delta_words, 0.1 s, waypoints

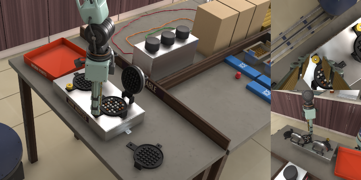R -52 989 1091, 0 100 0, 6 0 100, 44. Base. Camera 1045, 7 63 77, 99 -10 0

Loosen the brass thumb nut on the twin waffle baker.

R right 1 down 7 ccw 1 B500500500
